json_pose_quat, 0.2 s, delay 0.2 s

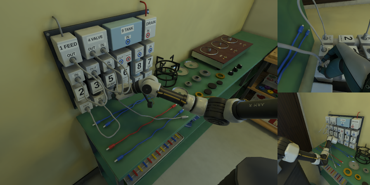R 636 -448 900, 64 -39 -66, 64 75 18, 4, tips 17 33 124, 16 58 126, 7 45 63, -10 42 56, -22 42 51. Base. Camera 388 119 1481, 15 -73 -67, -98 -21 1
{"arm": {"position": [0.636, -0.448, 0.900], "rotation": [0.410, 0.348, 0.841, -0.065], "gripper": 0.004, "thumb": [0.017, 0.033, 0.124], "index": [0.016, 0.058, 0.126], "middle": [0.007, 0.045, 0.063], "ring": [-0.010, 0.042, 0.056], "little": [-0.022, 0.042, 0.051]}, "base": [0.000, 0.000, 0.000]}

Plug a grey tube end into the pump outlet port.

{"arm": {"position": [0.621, -0.437, 0.897], "rotation": [0.414, 0.330, 0.846, -0.057], "gripper": 0.014, "thumb": [0.016, 0.026, 0.124], "index": [0.015, 0.066, 0.126], "middle": [0.007, 0.043, 0.067], "ring": [-0.010, 0.040, 0.059], "little": [-0.021, 0.040, 0.053]}}
